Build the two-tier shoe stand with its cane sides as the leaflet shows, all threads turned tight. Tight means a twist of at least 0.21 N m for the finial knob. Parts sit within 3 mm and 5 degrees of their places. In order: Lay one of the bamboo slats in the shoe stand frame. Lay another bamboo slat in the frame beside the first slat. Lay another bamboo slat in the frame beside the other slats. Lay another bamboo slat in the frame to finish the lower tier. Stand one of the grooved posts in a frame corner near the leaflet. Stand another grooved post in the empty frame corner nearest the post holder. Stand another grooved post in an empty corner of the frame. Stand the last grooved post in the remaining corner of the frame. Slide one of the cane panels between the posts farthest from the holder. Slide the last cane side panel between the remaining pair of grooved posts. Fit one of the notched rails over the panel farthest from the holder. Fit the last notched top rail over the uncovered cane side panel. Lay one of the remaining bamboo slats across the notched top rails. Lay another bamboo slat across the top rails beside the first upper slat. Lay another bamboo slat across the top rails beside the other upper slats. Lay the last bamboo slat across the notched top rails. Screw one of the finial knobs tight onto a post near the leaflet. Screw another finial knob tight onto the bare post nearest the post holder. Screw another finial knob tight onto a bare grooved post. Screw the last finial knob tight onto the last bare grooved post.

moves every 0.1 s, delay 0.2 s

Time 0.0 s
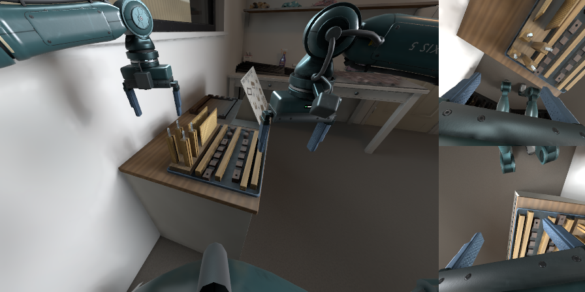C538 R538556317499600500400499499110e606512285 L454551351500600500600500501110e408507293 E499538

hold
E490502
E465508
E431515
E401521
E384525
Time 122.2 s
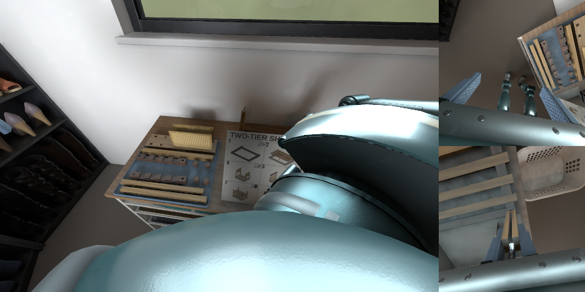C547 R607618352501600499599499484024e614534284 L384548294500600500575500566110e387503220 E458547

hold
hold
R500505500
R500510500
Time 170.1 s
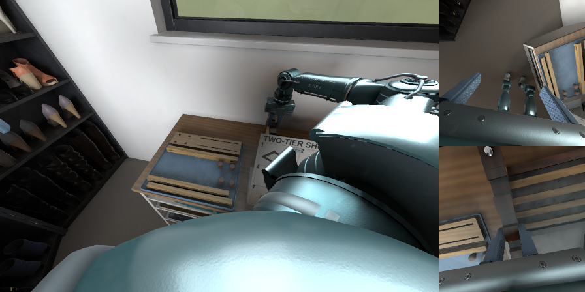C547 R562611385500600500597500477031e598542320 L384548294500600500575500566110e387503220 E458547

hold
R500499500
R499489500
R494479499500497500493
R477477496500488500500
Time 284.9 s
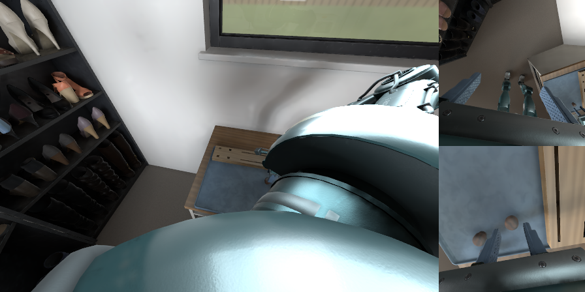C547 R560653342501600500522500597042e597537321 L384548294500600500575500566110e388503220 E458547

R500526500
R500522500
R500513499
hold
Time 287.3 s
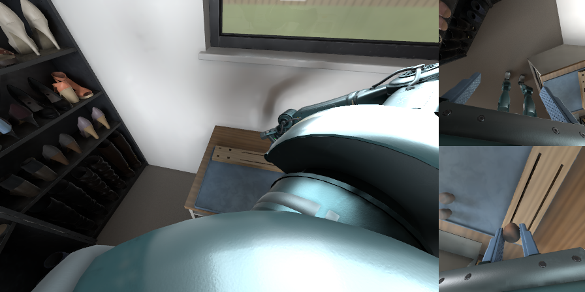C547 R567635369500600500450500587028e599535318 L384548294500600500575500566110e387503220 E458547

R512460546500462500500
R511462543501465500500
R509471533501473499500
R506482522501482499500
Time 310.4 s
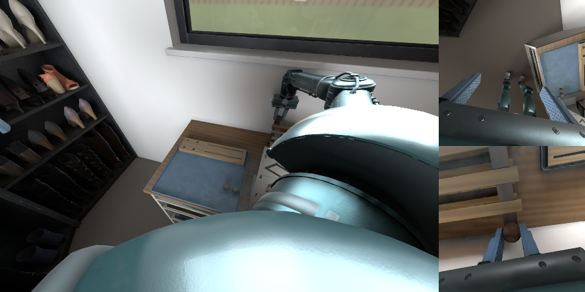C547 R579619409500600500402500521028e580547336 L384548294500600500575500566110e388502220 E458547

R500501500500524500500
R500501500500549500500
R500501500500558500500
R500501500500558500500
R500501500500559500500
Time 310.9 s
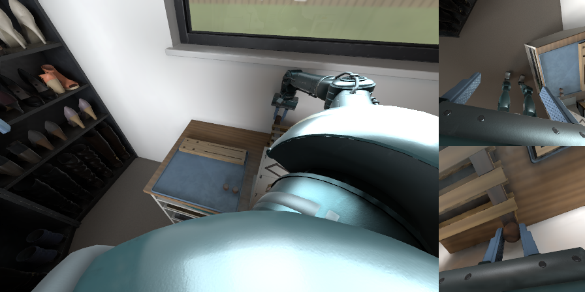C547 R579619409500600500422500563028e580547336 L384548294500600500575500566110e388502220 E458547

R500501500500559500500
R500501500500559500500
R500501500500559500500
R500501500500559500500
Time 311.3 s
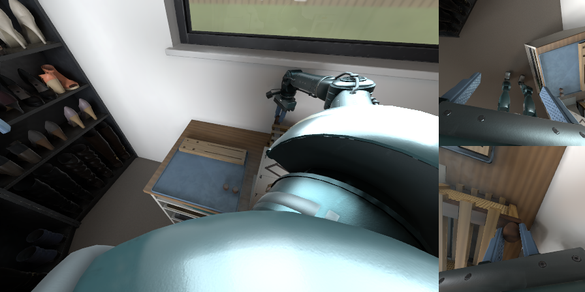C547 R579619409501600500498500600028e580547336 L384548294500600500575500566110e388502220 E458547

R500501500500558501500
R499501501500559501500
R499501501500559500500
R499501501500559500500e498497502
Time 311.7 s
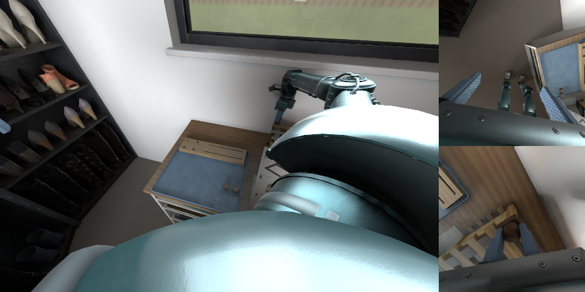C547 R579619409500600500576499565028e580547336 L384548294500600500575500566110e388502220 E458547

R500501500500559500500
R500501501500559501500
R500501501500558501500
R499501501500558500500
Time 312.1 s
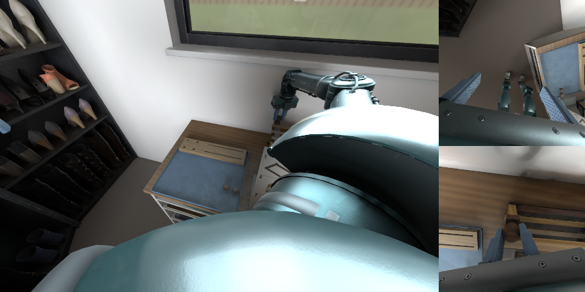C547 R579620409501600500598499482028e580547336 L384548294500600500575500566110e388503220 E458547

R499501500500559500500
R500501500500559500500
R500501500500559500500
R500501500500559500500
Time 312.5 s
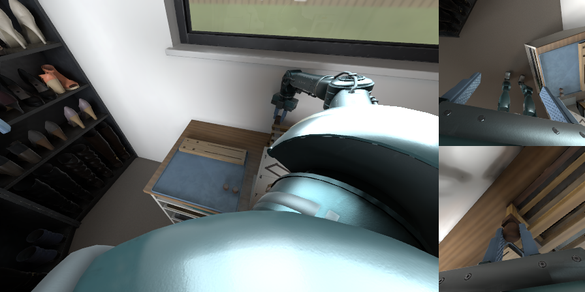C547 R579620409501600500549499413028e580547336 L384548294500600500575500566110e388502220 E458547

R500501500500559500500
R500501500500559500500
R500501500500559500500
R500501500500559500500
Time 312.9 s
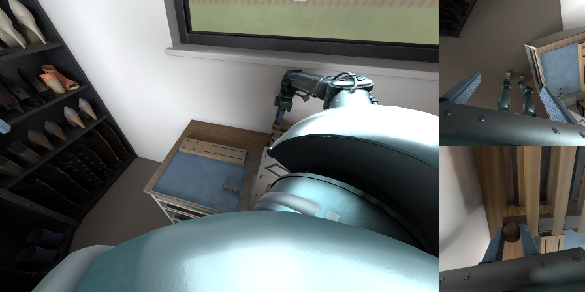C547 R579620409501600500464500407028e579547336 L384548294500600500575500566110e388502220 E458547

R500500500500555500510
R500500500500534500509
R500500500500512500500
hold
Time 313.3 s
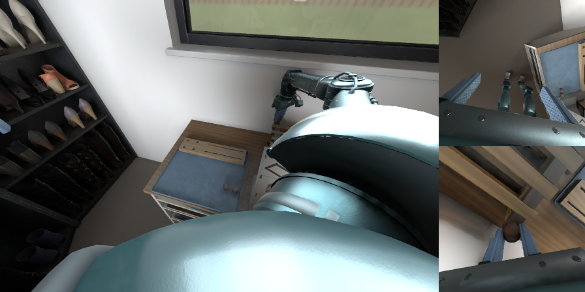C547 R579620409500600500408500462034e580547336 L384548294500600500575500566110e388503220 E458547

hold
hold
R500500500500476500500
R500500500500451500500
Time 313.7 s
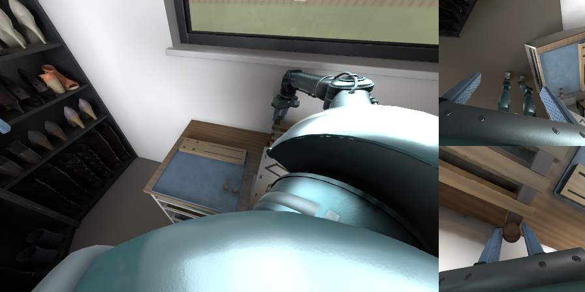C547 R579620409500600500406500466037e580547336 L384548294500600500575500566110e388502220 E458547

R500500500500442500500
R500500500500441500500e500497500
R500500500500441500500
R500500500500441500500
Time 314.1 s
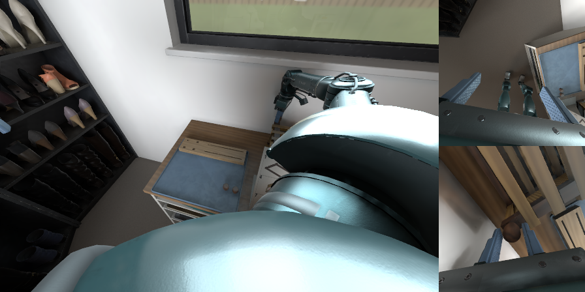C547 R579620409501600500458500409037e580547336 L384548294500600500575500566110e388502220 E458547

R500501500500441500500
R500500500500442500500
R500500500500442500500
R500500500500441500500
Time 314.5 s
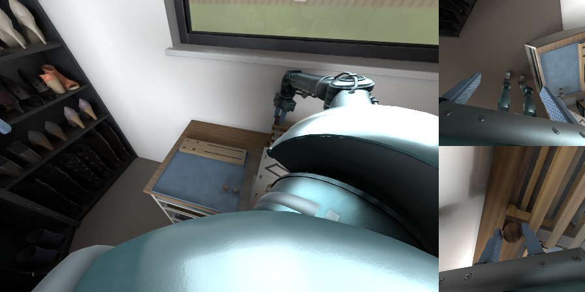C547 R579620409501600500544500410037e580547336 L384548294500600500575500566110e387503220 E458547

R500500500500441500500
R500500500500442500500
R500500500500442500500
R500500500500441500500
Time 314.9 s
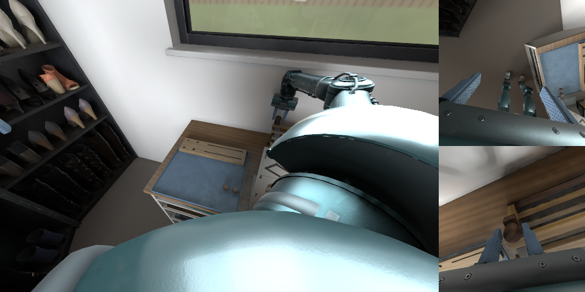C547 R579620409501600500597500476037e580547336 L384548294500600500575500566110e387503220 E458547

R500500500500441500500
R500500500500441500500
R500500500500441500500
R500500500500441500500
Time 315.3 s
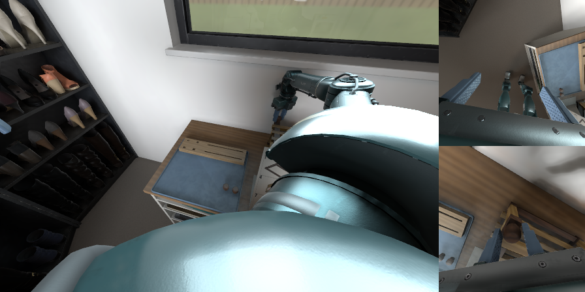C547 R579620409500600500580500560037e580548336 L384548294500600500575500566110e387503220 E458547

R500500500500441500500
R500500500500442500500
R500500500499441500500e497497503
R500500500499441500500
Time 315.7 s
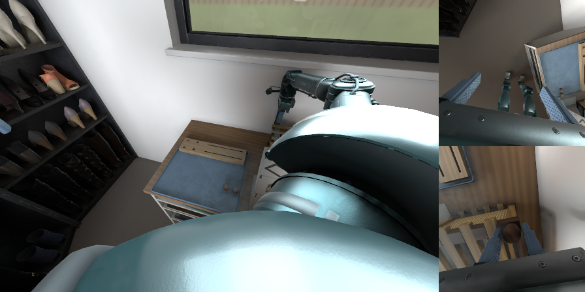C547 R579620409500600500505500600037e580548335 L384548294500600500575500566110e387503220 E458547

R500500501500441500500
R501501499500441500500
R501500500500441500500
R500499500500446500463
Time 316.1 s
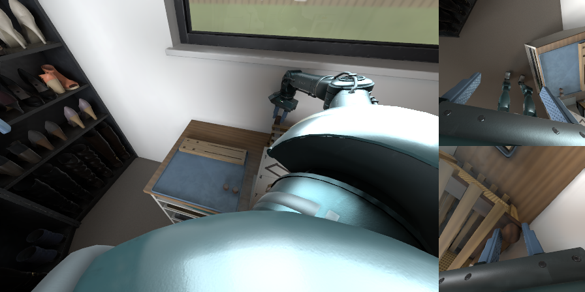C547 R579620409501600500426500567037e580547336 L384548294500600500575500566110e388503220 E458547

R499500500500466500500
R500500500500487500500
hold
hold
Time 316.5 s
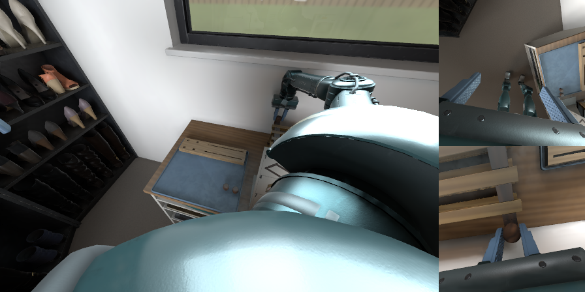C547 R579620409501600500402500521028e580547336 L384548294500600500575500566110e388503220 E458547

hold
R500501500500525500500
R500501500500550500500
R500501500500558500500
R500501500500558500500
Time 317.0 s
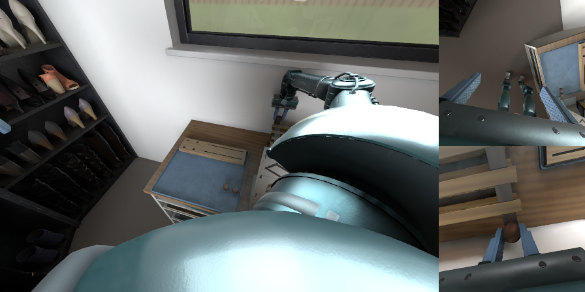C547 R579620409501600500410500545028e580547336 L384548294500600500575500566110e388503220 E458547

R500501500500559500500
R500501500500559500500
R500501500500559500500
R500501500500558500500
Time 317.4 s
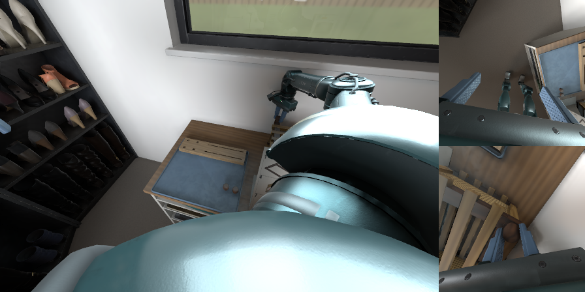C547 R579620409501600500477500597028e580547336 L384548294500600500575500566110e388503220 E458547

R500501500500558500500
R500501500500559500500
R499501500500559500500
R499501500500559500500
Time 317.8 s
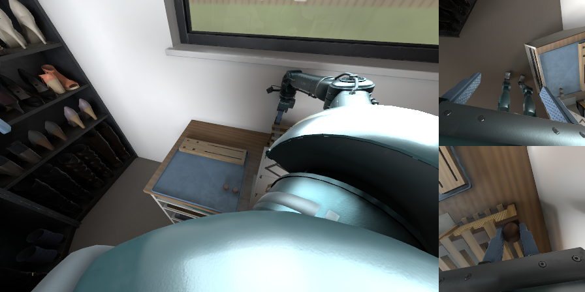C547 R579620409501600500560500580028e580548336 L384548294500600500575500566110e388503220 E458547

R500501500500559500500
R500501500500559500500e499497501
R500501500500559500500
R500501500500559500500
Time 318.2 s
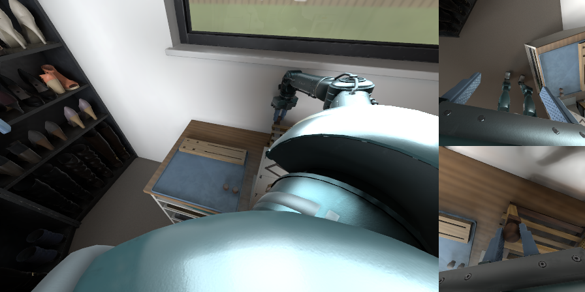C547 R579620409501600500600499504028e580547336 L384548294500600500575500566110e387503220 E458547

R500501500500559500500
R500501500500559500500
R500501500500559500500
R500501500500559500500
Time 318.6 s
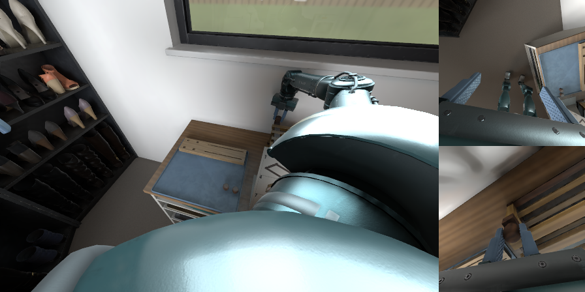C547 R579620409501600500567500426028e580547336 L384548294500600500575500566110e388503220 E458547

R500501500500558500500
R500501500500558500500
R500501500500559500500
R500501500500560500500
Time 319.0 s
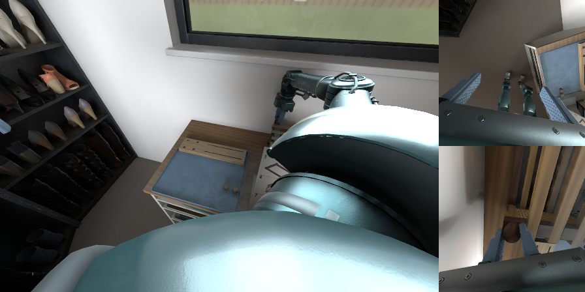C547 R579620409500600500486500401028e580547336 L384548294500600500575500566110e388503220 E458547

R500500500500560500500
R500500500500556500500
R500500500500536500500
R500500500500514500500
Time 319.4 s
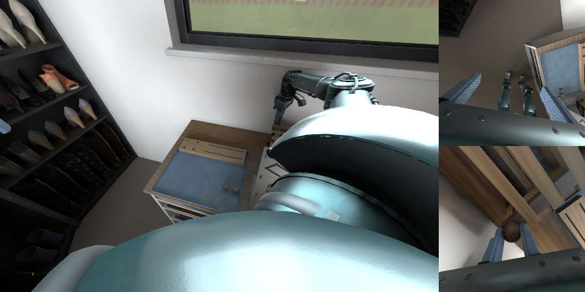C547 R579620409501600500416500446029e580547336 L384548294500600500575500566110e388503219 E458547

hold
hold
R500500500500501500514
hold
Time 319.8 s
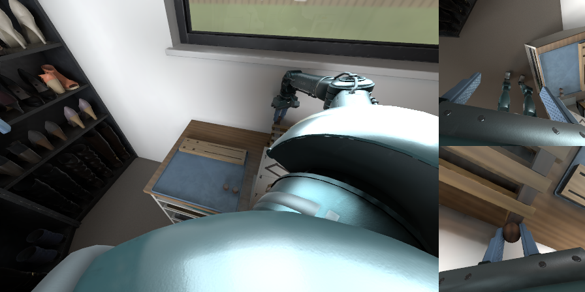C547 R579620409501600500406501465028e580547336 L384548294500600500575500566110e388503220 E458547

hold
hold
R500498500
R500488500
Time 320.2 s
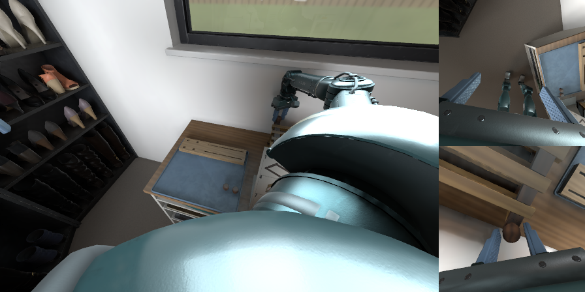C547 R579620409501600500406501466042e580547336 L384548294500600500575500566110e388503220 E458547

R498476498500497500500
R491467490500485500500
R483465482500472501500
R475478474500459501500
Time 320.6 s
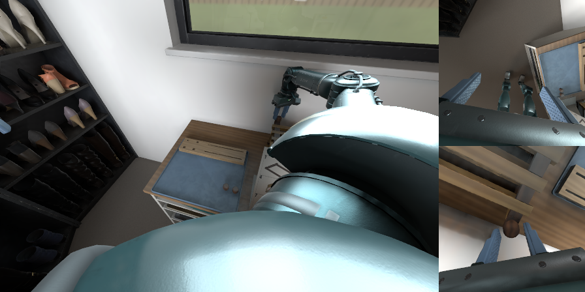C547 R578613408501600500408501462042e584544333 L384548294500600499575500566110e388503219 E458547

R470493468500451500500
R468501466499448500500
R468503466499447500500
R468503466499447500500
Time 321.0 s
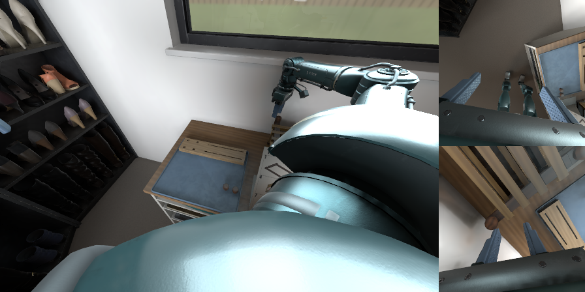C547 R565605395500600501457501410042e593539326 L384548294500600499575500566110e388503220 E458547

R468503466499447501500
R468503466499448501500
R468503466499448501500e504501496
R468502466500448500500e502502499
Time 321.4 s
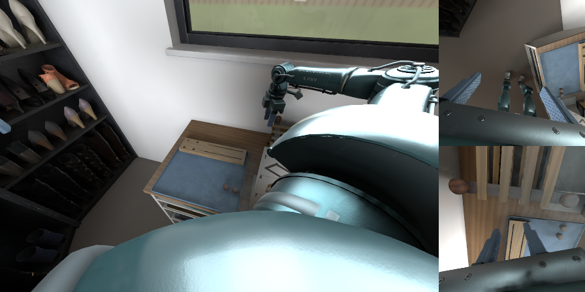C547 R553606382500600500525500403042e596537322 L384548294500600499575500566110e388503220 E458547

R468502466500448500500e500501502
R468502466499448500500e497501504
R468503466499447501500e495503507
R469502467499447501500
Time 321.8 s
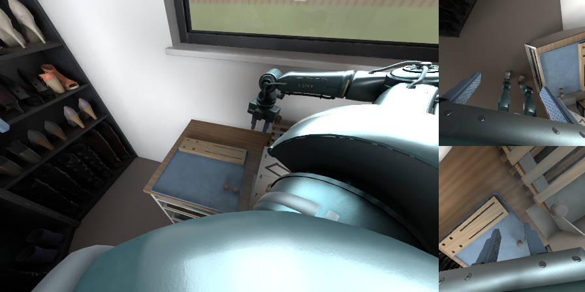C547 R538607367501600500586500449042e596537323 L384547294500600500575500566110e388502220 E458547

R469503467500448500500
R469509467500449500500
R470518468500450500500
R474534473500458500500
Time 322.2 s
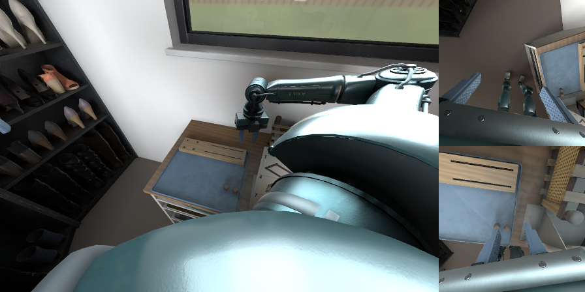C547 R525609353501600500596499526042e592540327 L384548294500600500575500566110e388502220 E458547

R479549478499466500500e478516518
R482557481499470501500
R483557483500472501500
R485556482500475501500
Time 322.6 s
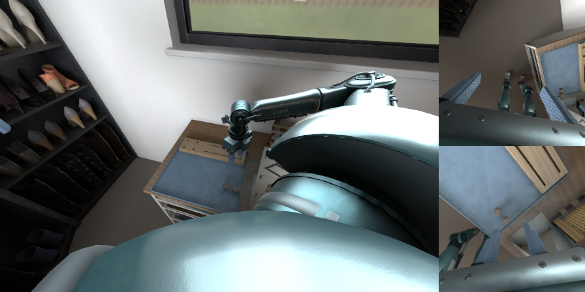C547 R513629341501600500560499580042e582547334 L384548294500600500575500566110e388502220 E458547

R486550485500478501500
R491538490500485500500
R495525495500492500500
R498512498
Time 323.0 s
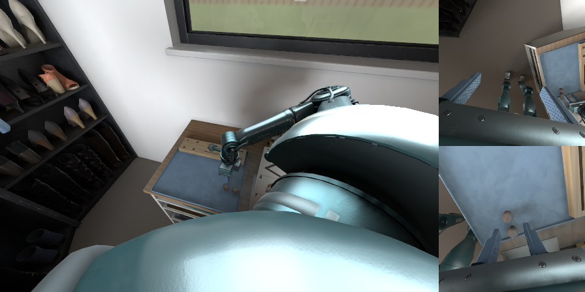C547 R507649335501600500533500594042e571558338 L384548294500600500575500566110e388502220 E458547

R500503500
hold
hold
R500511500
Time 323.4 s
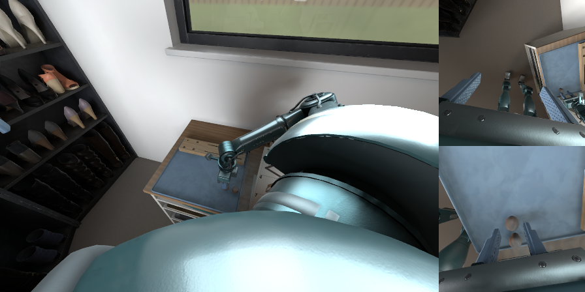C547 R507653335501600500529500596042e570559339 L384548294500600500575500566110e388502220 E458547

R500523500
R501526499
R501521500
R500512500501500501500
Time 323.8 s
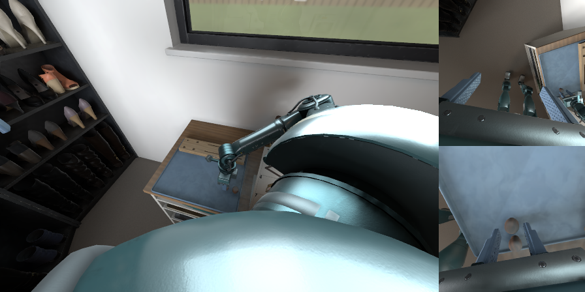C547 R507660334501600500529500596042e568563338 L384548294500600500575500566110e388502220 E458547

hold
R500500500
hold
R500500500500500500460
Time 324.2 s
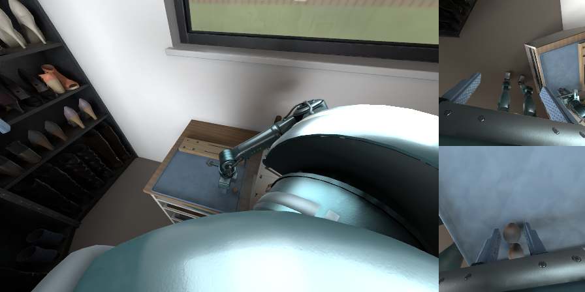C547 R507664334500600501529499596042e567565338 L384548294500600500575500566110e388502220 E458547

R500500500500500500460
R500500500500500500463
hold
hold
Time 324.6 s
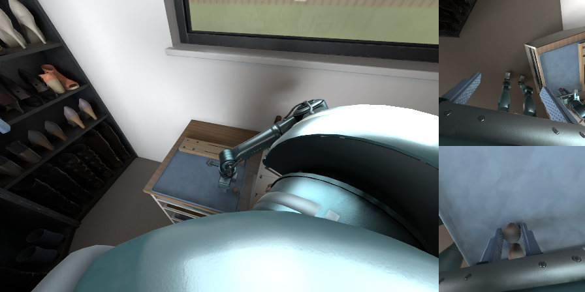C547 R507664334500600501529499596029e567565338 L384548294500600500575500566110e388502220 E458547

hold
R500488500e502492502
R501474501e507485502
R503459503500498500500e515478500
R507448505500496499500
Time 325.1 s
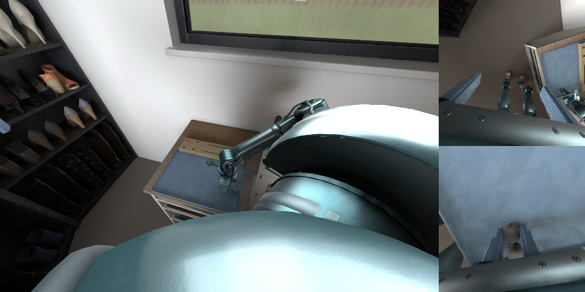C547 R507661334500600501529499596028e569561339 L384548294500600499575500566110e388502219 E458547

R512443511500494499500
R517443515499491500500
R521443518499489500500
R523445520500487500500
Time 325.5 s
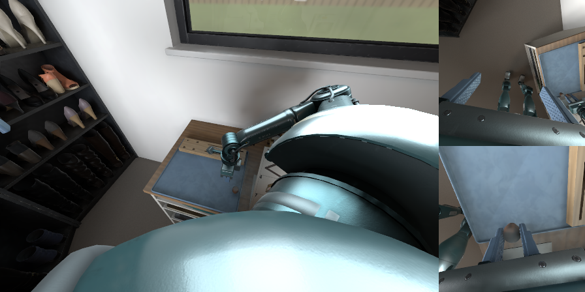C547 R511638338500600501522499598028e580549335 L384548294500600500575500566110e388502220 E458547

R528450525500485500500
R533457530500482499500
R539471536500479499500
R544484540500476500500
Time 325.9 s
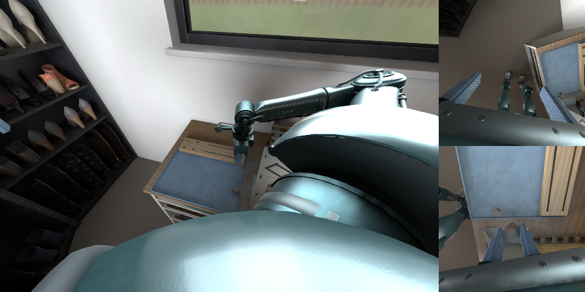C547 R522615347500600501502499600028e593539326 L384548294500600500575500566110e388502220 E458547

R545491541500476500500
R542493537500478500500
R531495528500483499500
R520497518501489499500
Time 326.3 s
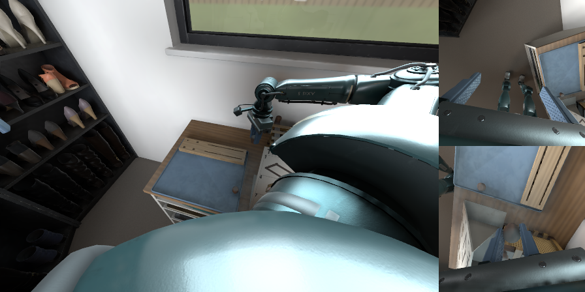C547 R540608364499600500468500595028e599536319 L384548294500600500575500566110e387502220 E458547

R509499509501494500500
hold
hold
hold
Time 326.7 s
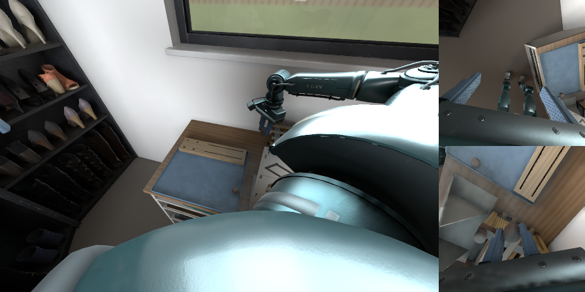C547 R548607370500600501454499589028e600535318 L384548294500600500575500566110e388502220 E458547

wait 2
B495497500
B486491500
B475484500
B466478499
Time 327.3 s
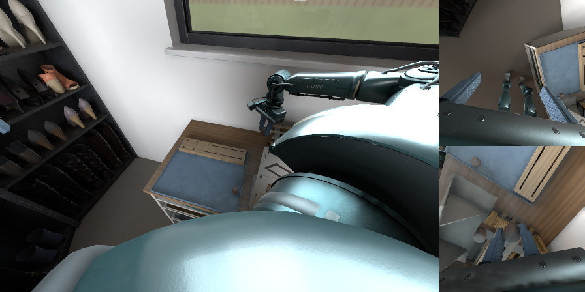C547 R548607370500600501455500589028e602535317 L384548294500600499575500566110e390502219 E458547

B458473499
B452469500
B449467500
B447466499
